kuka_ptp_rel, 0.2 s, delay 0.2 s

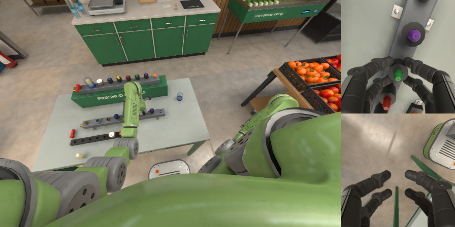R joints 61 -17 58 74 116 153 -60, 268 -531 970, -1 0 -100, -42 91 0, 22, tips 18 -19 146, 18 19 147, -18 19 146, -18 -19 146. L joints -10 18 7 83 129 136 157, 533 115 900, 0 0 -100, -95 -31 0, 16, tips 18 16 147, 18 -16 147, -18 -17 147, -18 16 147. Torso joints 806. Base. Head -10 62. Camera 96 -13 1634, 46 -8 -88, -18 -98 0

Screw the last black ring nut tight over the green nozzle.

R: PTP_REL {A1 0.05, A2 -0.06, A3 0.04, A4 0.04, A5 0.01, A6 0.01, A7 -0.05}
R: GRIP(22.1)
L: PTP_REL {A1 0.00, A2 -0.79, A3 1.68, A4 -1.03, A5 0.04, A6 -0.08, A7 -18.70}
L: GRIP(0.0)
L: SET_index({index_x 0.0, index_y 1.0, index_z -0.9})
L: SET_middle({middle_x 0.0, middle_y 1.2, middle_z -1.0})
